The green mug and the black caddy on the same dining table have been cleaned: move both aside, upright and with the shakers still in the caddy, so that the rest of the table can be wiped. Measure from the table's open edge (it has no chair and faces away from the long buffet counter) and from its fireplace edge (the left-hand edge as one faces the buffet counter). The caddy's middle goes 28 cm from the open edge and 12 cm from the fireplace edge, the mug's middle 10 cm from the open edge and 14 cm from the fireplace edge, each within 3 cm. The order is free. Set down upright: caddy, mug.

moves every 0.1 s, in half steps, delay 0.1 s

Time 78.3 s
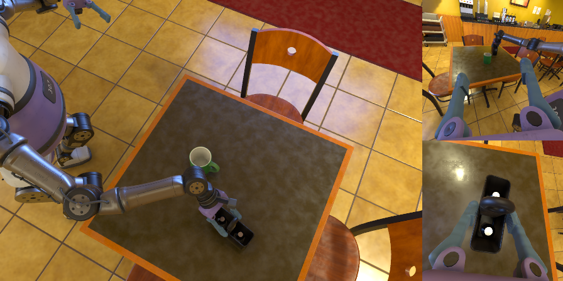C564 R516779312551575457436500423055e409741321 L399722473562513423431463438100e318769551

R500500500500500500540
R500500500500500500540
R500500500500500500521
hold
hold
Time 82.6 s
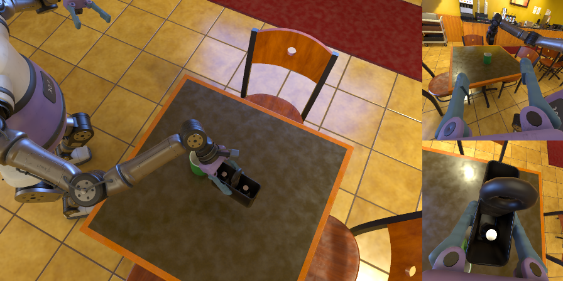C564 R517750341556574463444500417055e416731329 L399722473562513423431463438100e318769551

R504498602500490500500
R504498602500490500500e518492549
R502498601500490500500e518482547
R502498603500488500500
R504498602500488500500
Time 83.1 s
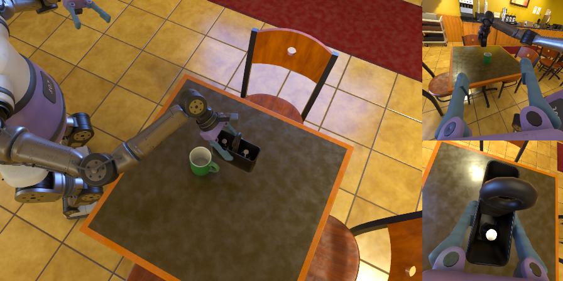C564 R518749369559575468453500412055e421728341 L399722473562513423431463438100e318769551

R504498602502490499500
R502498601502490499500e511482561
R502504601499490498500e509484568
R503512599499490498500e506488571
R502532592500490500500e503494568
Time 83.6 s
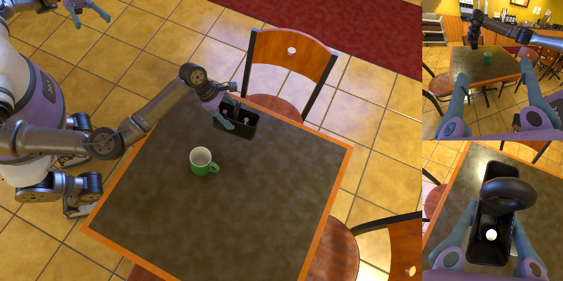C564 R519750397562574474462500408055e424725359 L399722473562513423431463438100e318769551

R503548584500490500500e499500564
R501566569502492499500
R501580554502492499500
R501588539500492500500
R499588529500494500500
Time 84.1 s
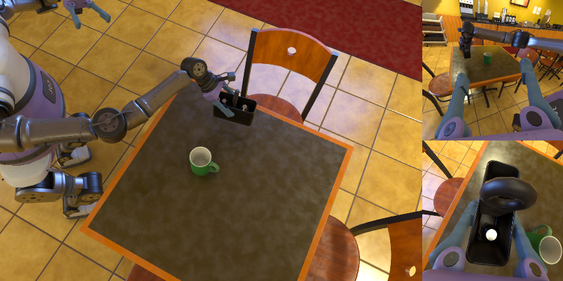C564 R520768416563575480469500405055e423728376 L399722473562513423431463438100e318769551

R499578522500494500500
R499564518e491518530
R500546515
R500532511
R498520505
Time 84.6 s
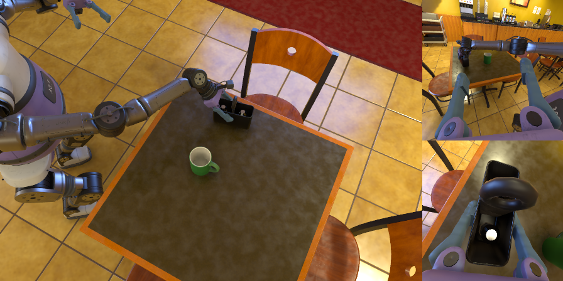C564 R520786422564575482472500404055e420734385 L399722473562513423431463438100e318769551

R500510500500500500540
R502502499500500500540
R500502500500500500540
R498502501500500500533
hold
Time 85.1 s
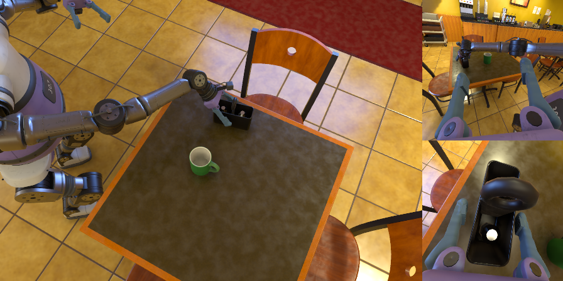C564 R520788422564574482472500404095e419735388 L399722473562513423431463438100e318769551

hold
hold
hold
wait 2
R483480505
R463456511
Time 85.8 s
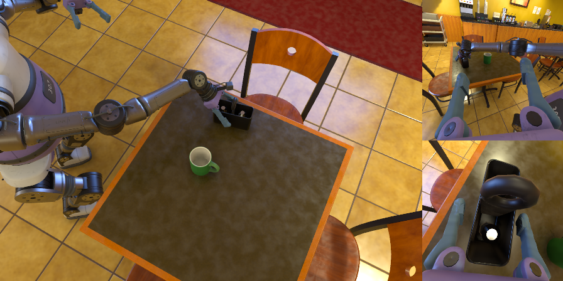C564 R520788422564575481472500404100e419736387 L399722473562513423431463438100e318769551

R448436511
R437430509500498504500
R430434488501492508500
R432444462503488512500
R444472430503486516500
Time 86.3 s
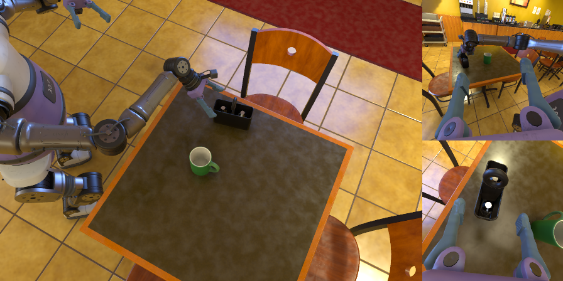C564 R504771422563577485477500403100e423732368 L399722473562513423431463438100e318769551

R457494409501484517500
R466506399501484517500
R465504397501482517500
R464498400503482516500
R462494401502482514500
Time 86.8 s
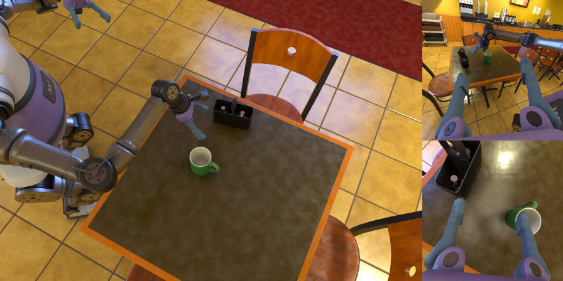C564 R492769398553585495492499400100e419731338 L399722473562513423431463438100e318769551

R460492402501484513500
R463496407500486511500
R479512424501490508500
R495530448502494504500
R507534471
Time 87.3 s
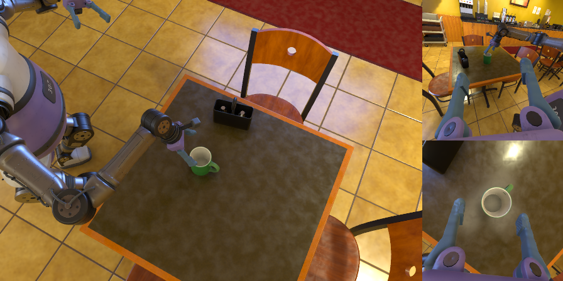C564 R484770374545589502505500400100e407730314 L399722473562513423431463438100e318769551

R511528491
R507514501
hold
hold
R510522502
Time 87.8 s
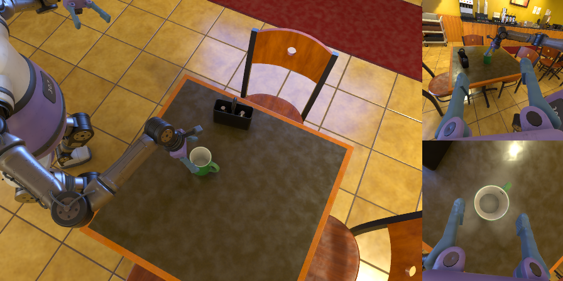C564 R486775372545589503505500400100e406731313 L399722473562513423431463438100e318769551

R520546507
R527560508
R528558505e514514522
R523548503
R518536501
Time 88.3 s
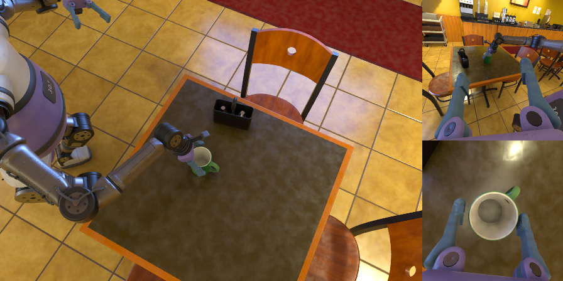C564 R492787373545589502505500400100e408735317 L399722473562513423431463438100e318769551

R512524502500500500500
R507514501
hold
R500502500
R500500500500500500460
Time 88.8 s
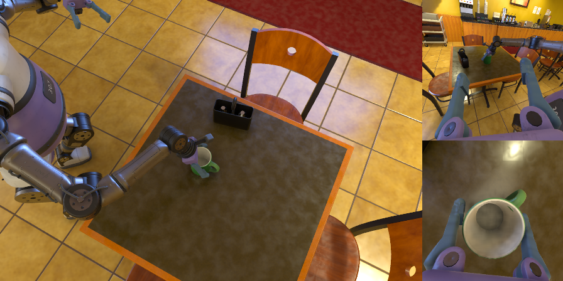C564 R494792374545589502505500400100e409737320 L399722473562513423431463438100e318769551

R500500500500500500460
R500500500500500500460
R498500501500500500460
R498496501500500500490
R500480500500500500490
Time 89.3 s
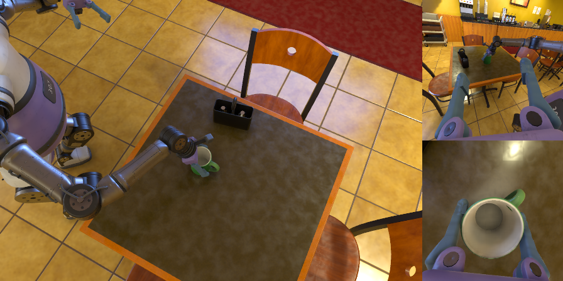C564 R494792374545589502505500400090e409737320 L399722473562513423431463438100e318769551

R502462499500500500490
R500456500
R498460501
R500476500
hold
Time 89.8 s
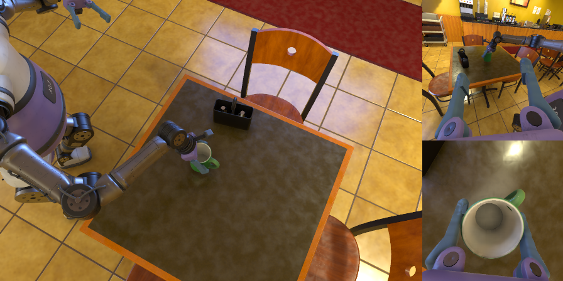C564 R494784374545590502505500400090e409734319 L399722473562513423431463438100e318769551

R500498500
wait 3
R488496518500498500500
R474494537
R463494557500496500500
R455494569500494500500
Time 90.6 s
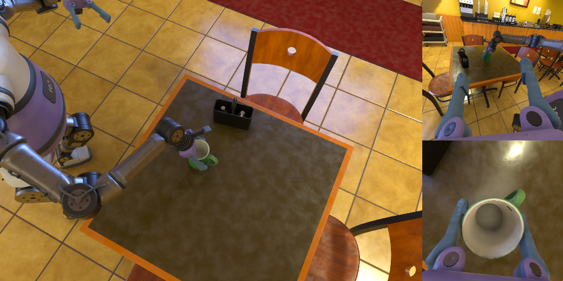C564 R491783377545589503506500400090e410734320 L399722473562513423431463438100e318769551

R453494579500492500500
R454494587500492500500
R459496589500490500500
R465496591500490500500
R473496594500490500500
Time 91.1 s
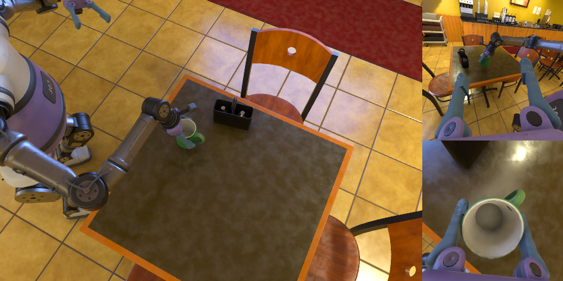C564 R480782399545589506513500401090e414736327 L399722473562513423431463438100e318769551

R482498597500490500500e526500567
R495502596501490502500e525498574
R508504595500492500500
R513506592502492499500
R514506585502494499500
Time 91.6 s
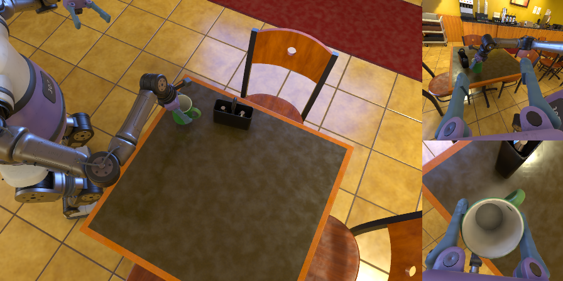C564 R476783425543590509522500402090e420737347 L399722473562513423431463438100e318769551

R513518566500496500500
R509532546500496500500
R505536522
R502532506
R501520502
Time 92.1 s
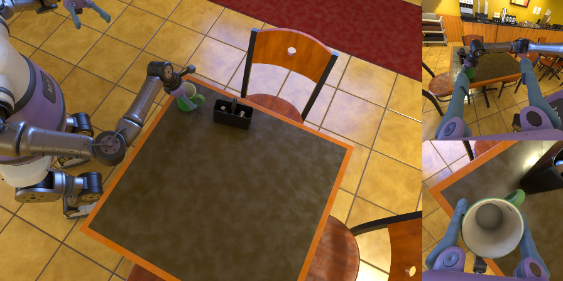C564 R479789441543590511526500403090e422740362 L399722473562513423431463438100e318769551

R500510500499500498510
R500502500
hold
R499502498
hold
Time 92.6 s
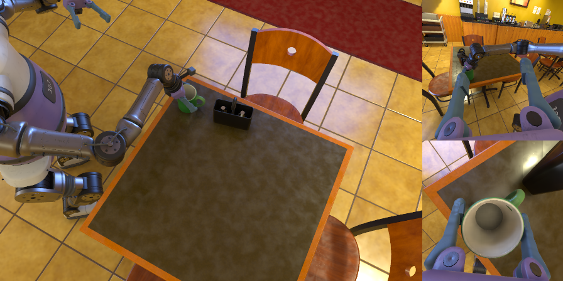C564 R479792442544589512526500403100e421741363 L399722473562513423431463438100e318769551

hold
hold
R488478498
R478452494
R468428492
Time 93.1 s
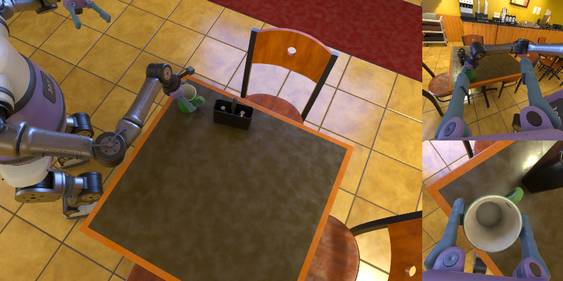C564 R478789441543589512526500403100e421741362 L399722473562513423431463438100e318769551

R465416489
R466410491
R470410491
R475420493
R481432495
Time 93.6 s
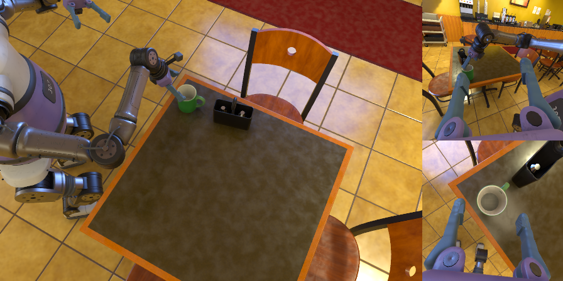C564 R469766439544589512526500403100e423732356 L399722473562513423431463438100e318769551

R488448497
R493462499
R496482500
R498494501
hold
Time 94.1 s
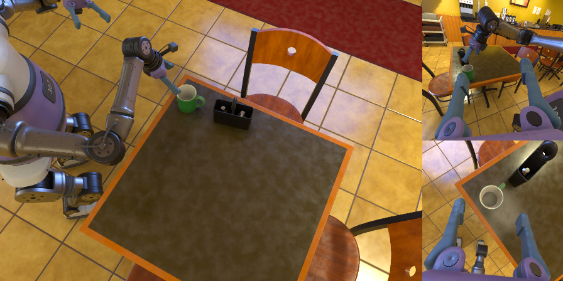C564 R466756438543589511526500403100e424726356 L399722473562513423431463438100e318769551

hold
hold
hold
hold
hold
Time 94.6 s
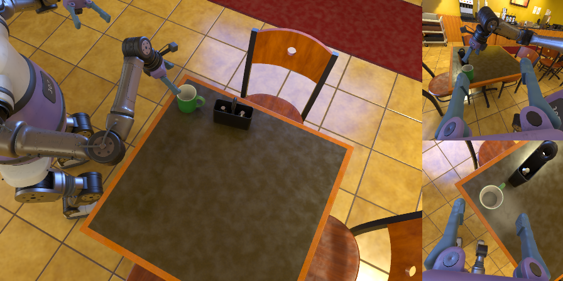C564 R466755438543589511526500403100e424726356 L399722473562513423431463438100e318769551

hold
hold
hold
hold
hold
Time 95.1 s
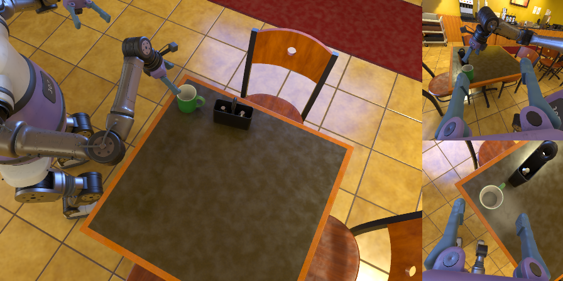C564 R466755438543589511526500403100e424726356 L399722473562513423431463438100e318769551

done
